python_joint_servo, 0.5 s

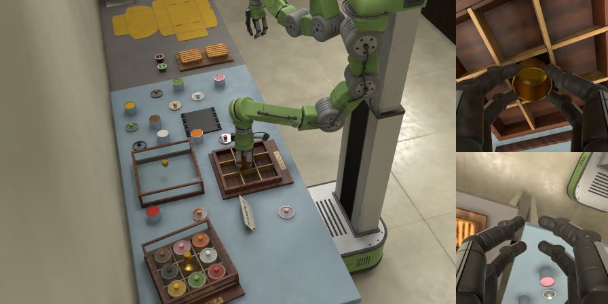R joints 69 -28 85 52 126 139 -53, 215 -556 158, 0 0 -100, -33 94 0, 15, tips 19 -16 147, 18 16 147, -18 15 147, -18 -15 147. L joints -11 -7 29 85 128 137 29, 451 127 53, 0 0 -100, 34 94 0, 28, tips 19 22 145, 18 -23 146, -18 -23 146, -18 25 146. Torso joints 831. Base. Camera 732 1426 1408, -12 -70 -70, -97 23 -7
right.servo_j([1.212, -0.490, 1.484, 0.902, 2.206, 2.434, -0.918])
right.gripper.move(0.015)
right.move_thumb(0.019, -0.016, 0.147)
right.move_index(0.018, 0.016, 0.147)
right.move_middle(-0.018, 0.015, 0.147)
right.move_ring(-0.018, -0.015, 0.147)
left.servo_j([-0.186, -0.129, 0.514, 1.487, 2.238, 2.390, 0.504])
left.gripper.move(0.028)
left.move_thumb(0.019, 0.022, 0.145)
left.move_index(0.018, -0.023, 0.146)
left.move_middle(-0.018, -0.023, 0.146)
left.move_ring(-0.018, 0.025, 0.146)
torso.move(0.831)
base.move(0.000, 0.000, 0.000)

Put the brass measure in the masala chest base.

right.servo_j([1.211, -0.489, 1.483, 0.902, 2.206, 2.434, -0.917])
left.servo_j([-0.185, -0.129, 0.513, 1.487, 2.241, 2.387, 0.504])
left.gripper.move(0.050)
left.move_thumb(0.019, 0.034, 0.146)
left.move_index(0.018, -0.034, 0.146)
left.move_middle(-0.018, -0.035, 0.146)
left.move_ring(-0.018, 0.035, 0.146)
